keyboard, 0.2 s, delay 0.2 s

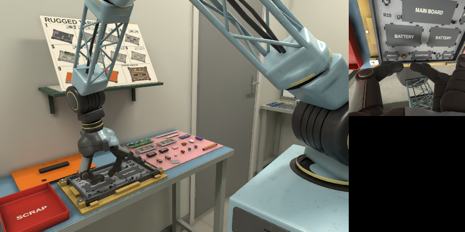R -223 392 699, 11 99 10, 73 -15 66, 14, tips 0 -20 158, 30 124 157, 0 17 160, -30 124 157. Base. Camera 461, 0 25 97, 100 0 0

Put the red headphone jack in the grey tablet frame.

> d7 r10 w9 x1
